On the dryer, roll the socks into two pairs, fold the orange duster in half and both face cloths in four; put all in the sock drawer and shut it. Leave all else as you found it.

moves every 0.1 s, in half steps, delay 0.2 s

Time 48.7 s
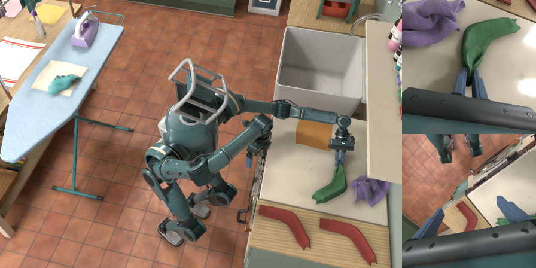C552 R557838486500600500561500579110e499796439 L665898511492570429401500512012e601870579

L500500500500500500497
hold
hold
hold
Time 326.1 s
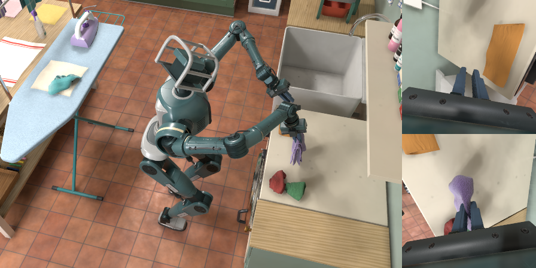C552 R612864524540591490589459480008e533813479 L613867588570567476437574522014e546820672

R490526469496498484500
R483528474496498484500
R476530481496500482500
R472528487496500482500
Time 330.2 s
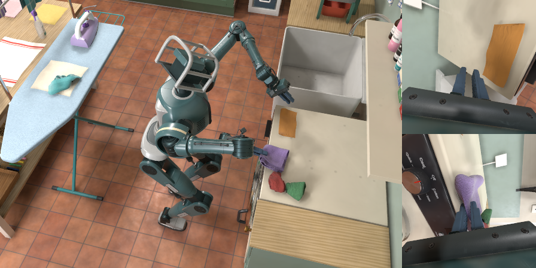C552 R580895528594525478524403494008e542827489 L613867588570567476437574522014e546820672

hold
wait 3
R500500500500500498532
hold
hold
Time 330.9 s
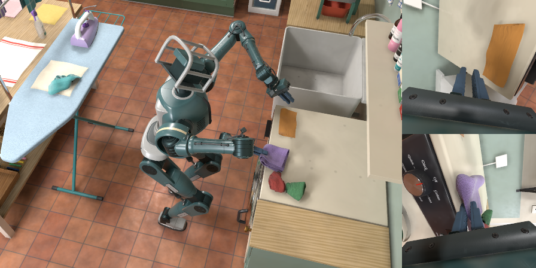C552 R580895529594525478524403494008e542828490 L613867588570567476437574522014e546820672

hold
hold
hold
hold
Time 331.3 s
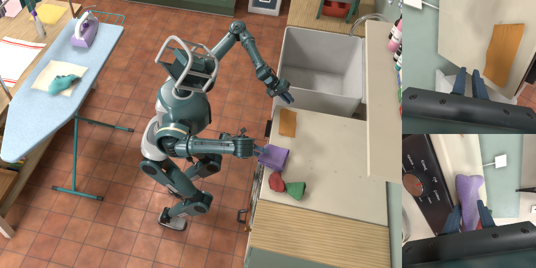C552 R580895529595524478523403495040e542828490 L613867588570567476437574522014e546820672

hold
R498498500
R494498503
R488496503
R482496504e502492514
R476496505e503486524
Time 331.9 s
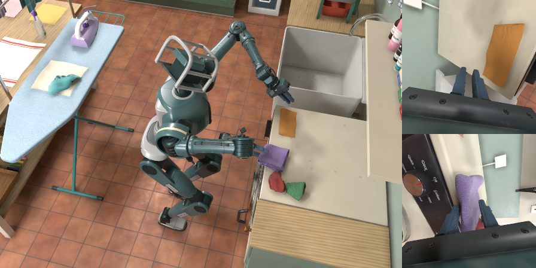C552 R580895529595524478523403495040e543828490 L613867588570567476437574522014e546820672

R473496507e502482534
R472498505e502482534
R475498507e502486530
R477498507e501488528
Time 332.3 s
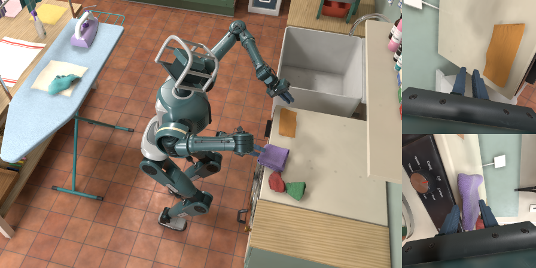C552 R574894530595524478523403495040e543825496 L613867588570567476437574522014e546820672

R482500504e501490524
R488500503e500492518
Re499494512
hold
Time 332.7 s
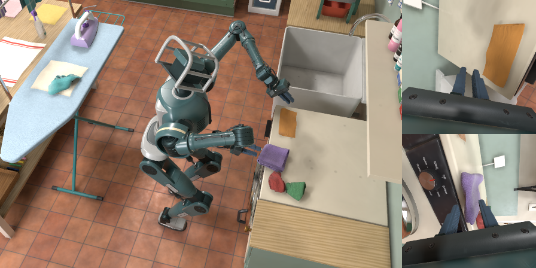C552 R570893531595524478523403495040e543823502 L613867588570567476437574522014e546820672

hold
hold
R500492500e500492496 L500492500e500492500
R500476500e500478496 L500476500e500476500
R500462498e500462496 L500460500e500462500
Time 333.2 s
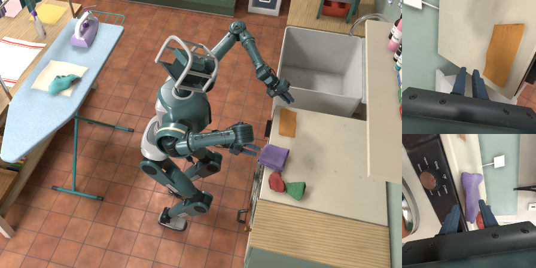C552 R570893531595524478523403495040e543822502 L613867588570567476437574522014e546819672

R500454500e498454498 L500452500e500456500
R500454500e498454498 L500456500e500458500
R500462500e500462500 L500464500e502462500
R500480500e504476504 L500478500e502472500
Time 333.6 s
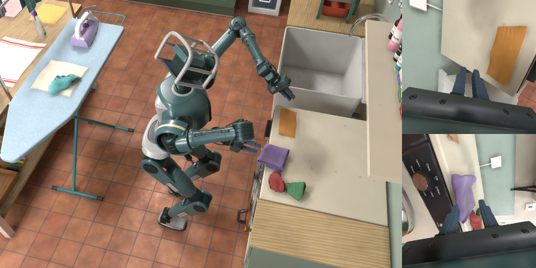C552 R570885531595524478523403495040e542813502 L613858588570567476437574522014e546811672

L500494500
hold
R500498500
hold
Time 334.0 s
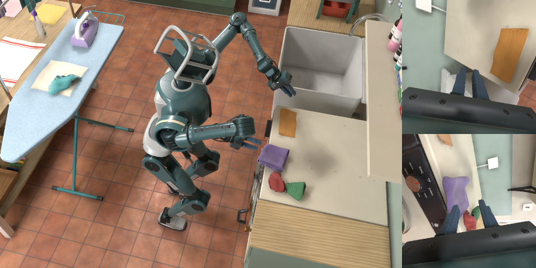C552 R570881531595524478523403495040e543810502 L613854588570567476437574522014e546807672

hold
B500500495
B500500484
B500500468
